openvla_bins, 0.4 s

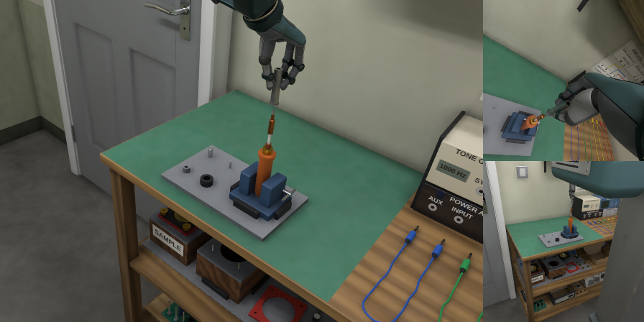R 66 -148 813, -9 81 58, 85 -25 47, 8, tips 15 33 124, 23 57 125, 6 56 125. Camera 650, 9 -81 -58

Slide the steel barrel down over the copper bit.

129 142 138 130 131 134 0 128 128 128 128 128 128 128 128 128
